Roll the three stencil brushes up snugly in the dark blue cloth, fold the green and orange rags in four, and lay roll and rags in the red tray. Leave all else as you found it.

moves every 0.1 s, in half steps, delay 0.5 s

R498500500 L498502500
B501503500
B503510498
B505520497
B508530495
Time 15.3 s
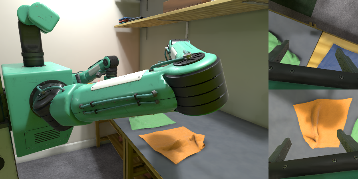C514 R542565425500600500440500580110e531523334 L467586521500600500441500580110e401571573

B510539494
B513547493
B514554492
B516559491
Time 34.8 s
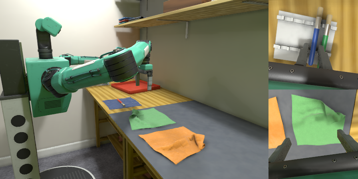C514 R512565499500600500448500586110e492525407 L415601744493594534598500522023e343542668

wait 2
L501498496
hold
L499504506500502500500
L494514521
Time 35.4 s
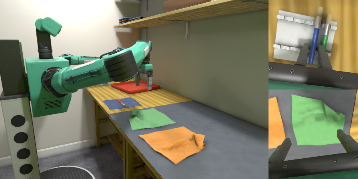C514 R512564499500600500448500586110e492525407 L415601744493594534598500522023e343542668

L494524525500502500500
L495530519
L498530512
L500528502
L500520498500500500477
L503508496
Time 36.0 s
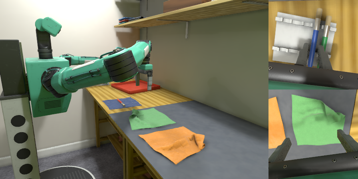C514 R512564499500600500448500586110e492525407 L414602746493594534598500521023e345543669

hold
hold
hold
hold
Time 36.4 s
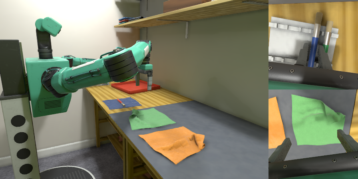C514 R512565499500600500448500586110e492525407 L414610750493594533598500520023e347545669

hold
L499478492500488500500
L501454482500476500500
L506434465500478500500
L511434445500486500500e496474499
L519454422500492502500
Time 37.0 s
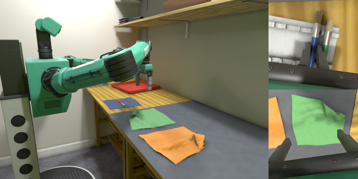C514 R512564499500600500448500586110e492525407 L414610750493594533598500520014e348546669

L526480405
L530498396
L530502394
L528502393e494496499
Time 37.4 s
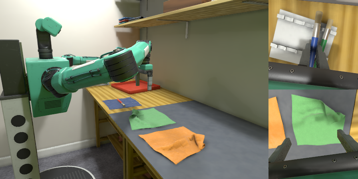C514 R512564499500600500448500586110e492525407 L416598743489594532594499534014e347541668

L530500394498498500500
L530500394
L533502392
L532502394
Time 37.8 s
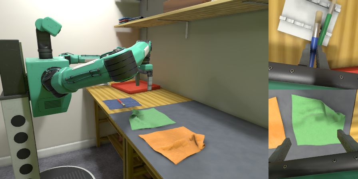C514 R512565499500600500448500586110e492524407 L422595722488594533593500536014e342540668

L530502394
L530502394e531492499
L530502394
L530500396
